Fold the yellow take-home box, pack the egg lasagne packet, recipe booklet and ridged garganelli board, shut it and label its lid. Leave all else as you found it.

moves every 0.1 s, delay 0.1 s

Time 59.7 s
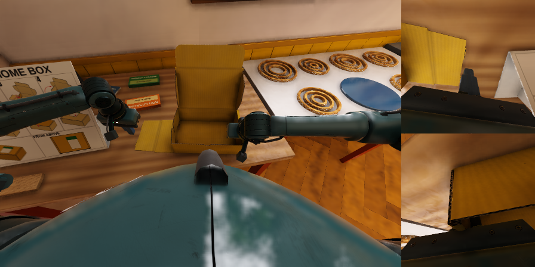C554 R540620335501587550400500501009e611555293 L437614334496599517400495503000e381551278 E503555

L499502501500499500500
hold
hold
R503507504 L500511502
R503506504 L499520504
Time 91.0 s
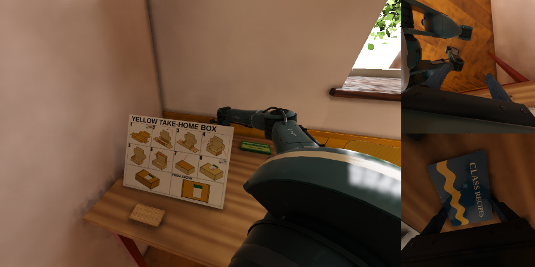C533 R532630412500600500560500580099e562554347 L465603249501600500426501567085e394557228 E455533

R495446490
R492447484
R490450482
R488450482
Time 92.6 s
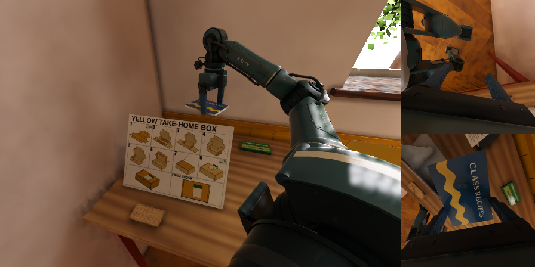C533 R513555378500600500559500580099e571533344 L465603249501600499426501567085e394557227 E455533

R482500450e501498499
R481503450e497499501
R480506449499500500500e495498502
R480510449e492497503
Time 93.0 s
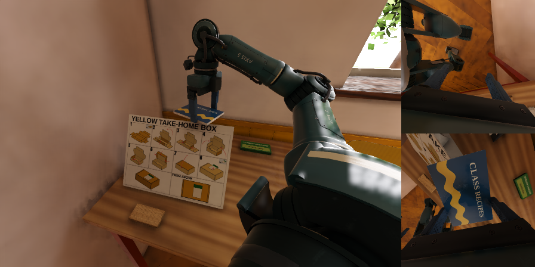C533 R505553358500600501560500580099e572530343 L465602249501600499426501567085e394557227 E455533

R479513451e489496504
R478515452e484494505
R478518453
R478520453
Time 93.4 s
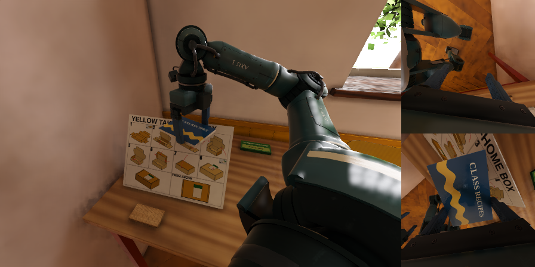C533 R497558337500600501560499580099e567529345 L465602249501600500426501567085e394557227 E455533

R478521453
R479520457
R486513473
R494505489
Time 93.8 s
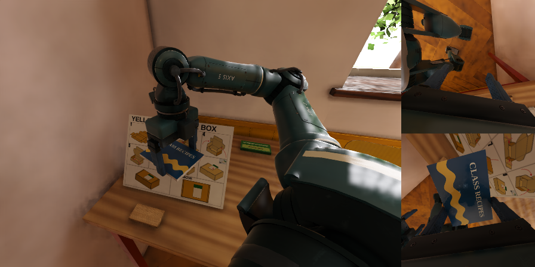C533 R488566318500600501559499580099e555526348 L465603249501600500426501567085e394557227 E455533

hold
hold
hold
B499499495
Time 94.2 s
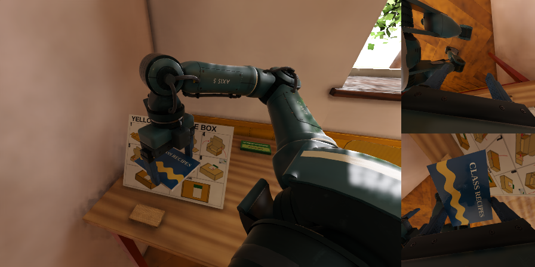C533 R487567315500600500559500580099e553526348 L465603249501600500426501567085e394557227 E455533

B497499485
B494498473
R501500500 B492497463
B490497454
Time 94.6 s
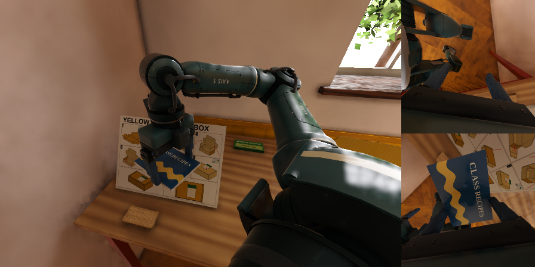C533 R487567315500600500560500580099e551526349 L465603249501600500426501567085e393557226 E455533

B489496445
B487496437
B486495431
B485495426
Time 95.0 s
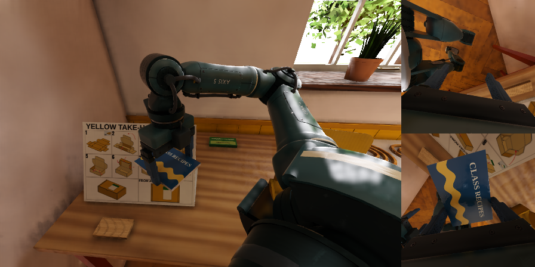C533 R487568315500600500560501580099e549526349 L465603249501600499426501567085e393557225 E455533

B484495422
B483495419
B483495418
B483495419
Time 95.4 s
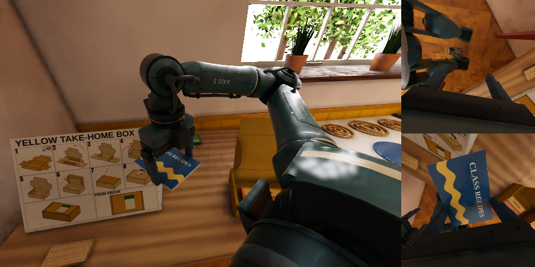C533 R487568315500600500560501580099e548526350 L465603249501600499426501567085e393557224 E455533

B484495422
B484495425
B486496431
B487496437
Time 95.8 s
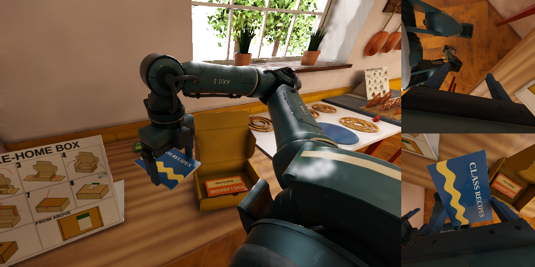C533 R487568315500600500559501580099e549526349 L465603249501600499426501567085e393557225 E455533

B489496445
B490496453
B492497463
B495498473
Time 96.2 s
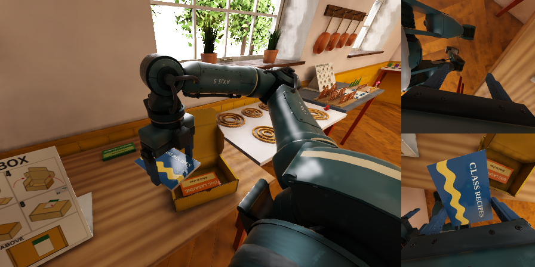C533 R487568315500600500559501580099e551526349 L465603249501600499426501567085e393557226 E455533

B497499484
hold
hold
hold
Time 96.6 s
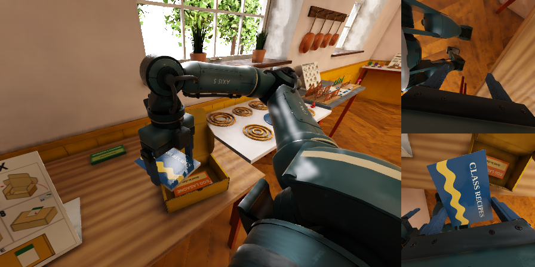C533 R487567315500600500559501580099e553526348 L465603249500600500426501567085e393557227 E455533

hold
hold
R501510510500517500500
R501521519500534500500
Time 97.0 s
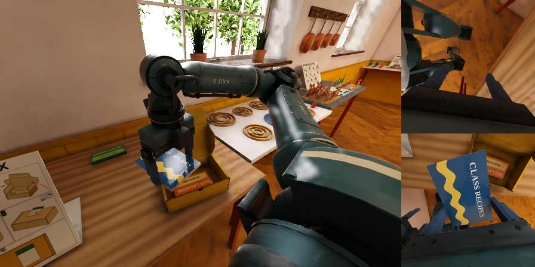C533 R487568315500600500561500579099e553526348 L465603249501600500426501567085e394557227 E455533

R502528525500541500500
R502529526500541500500
R502529527500542500500
R501530527500542500500
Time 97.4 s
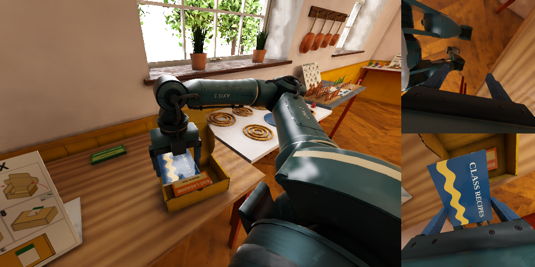C533 R488580326500600499595500531099e558532348 L465603249501600500426501567085e394557227 E455533

R501531527501541500500e509510499
R502531528501541500500e508507498
R502530528500542500500
R502530526500542500500
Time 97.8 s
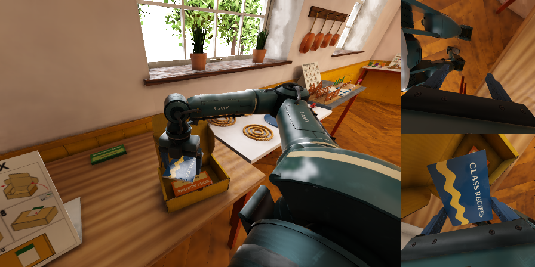C533 R488593337500600500595500470099e562536348 L465602249501600500426501567085e394557227 E455533

R501531522501541500500
R501533518501541500500
R501533512500538500500
R500532507500533500500
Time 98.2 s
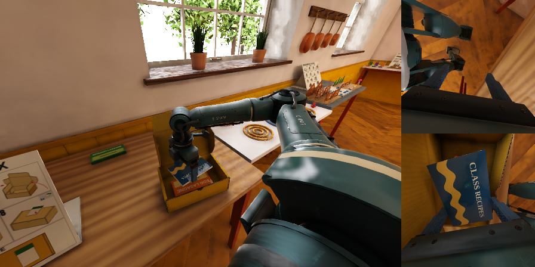C533 R489606346500600500561500421099e563540348 L465602249501600500426501567085e394557227 E455533

R500529503500520501500
R500527501e496505501
R500523500
R499519500
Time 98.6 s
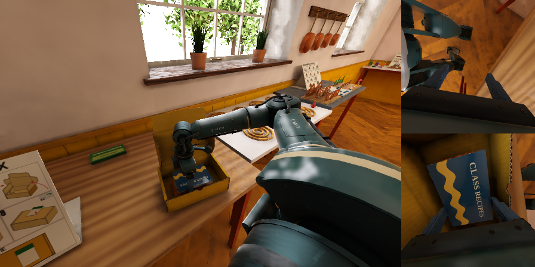C533 R489619348500600500540500408099e562544348 L465602249501600500426501567085e393557227 E455533

R500514500
R501510500500500499511
R500505500
hold
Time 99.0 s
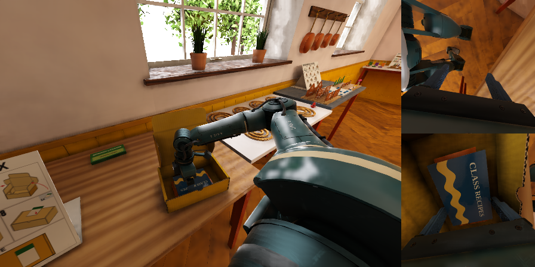C533 R489625347500600500540500409107e560546348 L465602249501600500426501567085e393557227 E455533

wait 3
E506500
E524502
E551506
E583510
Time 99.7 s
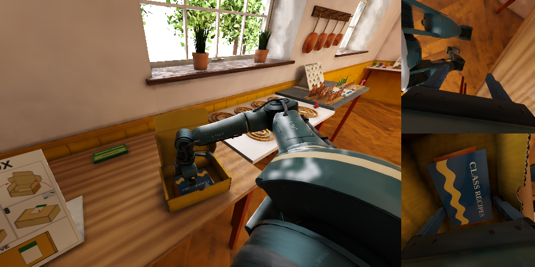C533 R492625348500600500538500407110e563546347 L466602250501600500428501569085e394557230 E457533

E612513
E637515
E654517
E663518
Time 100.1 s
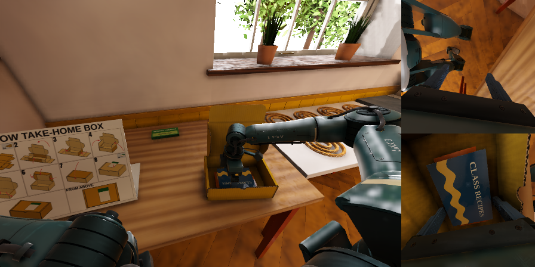C536 R541624343500600500497500400110e606545314 L478601265500600499462501592085e404556275 E480536

E663518
E654517
E637516
E613513
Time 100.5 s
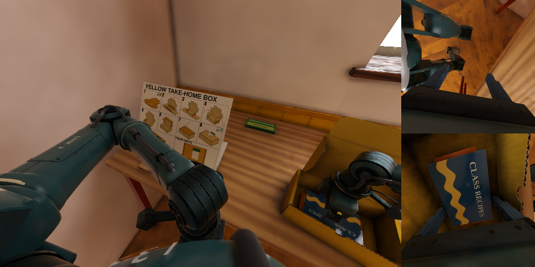C540 R605622294500600500434500425110e636544231 L506600274500600499529501596085e456555330 E520540

E582509
E549505
hold
hold
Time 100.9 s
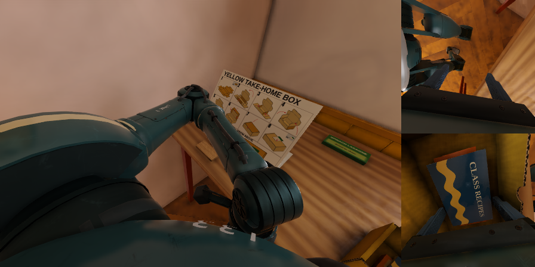C543 R623621249500600500410500457110e626543178 L524599270500600499565501576085e500554341 E543543

hold
hold
hold
hold
R500477500 L499503517500483500489
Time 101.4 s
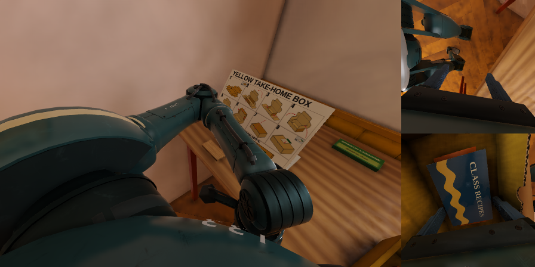C543 R623621246500600500408500460110e624543175 L525599270500600499567501574085e503554341 E545543

R498455499 L498506534500465500500
R492445495 L496507543500457500500
R486449490500500500500 L496508545501457500500
R478456484 L497508547501458501500
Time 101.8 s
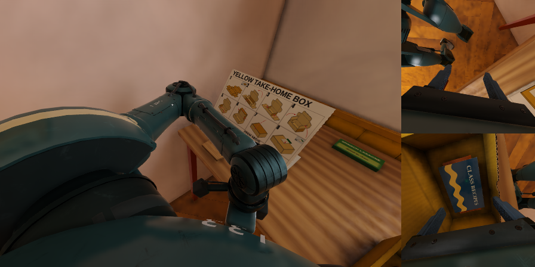C543 R621603244500600500408500460110e623538171 L524601283500600499525501597074e489554347 E545543

R469461479 L496508549500458501500
R465464476 L496508550501458500500
R467468477e491492481 L496508550501458500500
R479481485e494493489 L496509549501458500500
